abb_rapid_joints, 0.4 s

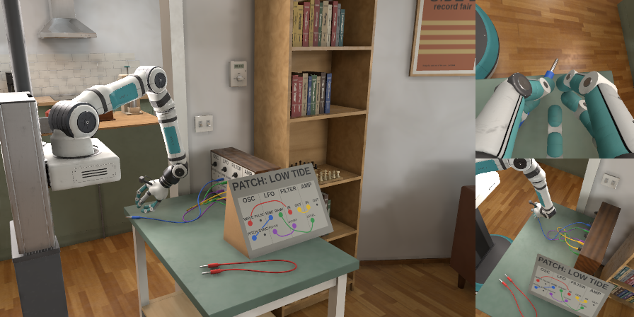R joints -27 67 98 52 54 -55, 342 329 68, -59 42 -69, 73 65 -22, 21, tips 0 -14 147, 16 -5 147, 9 13 147, -15 21 146, -25 -8 147. Torso joints 795. Base. Camera -113 -1311 735, 48 83 -27, 86 -50 -1
MoveAbsJ [-27.5,67.1,98.0,52.3,54.1,-55.5], vmax, fine, tool0;
g_MoveTo 21.3;
Set_thumb [0.0,-13.9,146.9];
Set_index [16.0,-5.3,146.9];
Set_middle [9.2,12.8,146.7];
Set_ring [-15.2,21.3,146.5];
Set_little [-25.1,-8.2,147.0];
Set_torso [795.5];
Set_base [0.0,0.0,0.0];

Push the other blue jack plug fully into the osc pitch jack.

MoveAbsJ [-30.8,71.5,96.6,57.4,51.6,-58.2], vmax, fine, tool0;
g_MoveTo 21.6;
Set_thumb [0.0,-13.8,146.9];
Set_index [15.8,-5.3,147.0];
Set_middle [9.8,12.6,147.0];
Set_ring [-15.2,21.2,146.5];
Set_little [-25.2,-8.2,147.0];
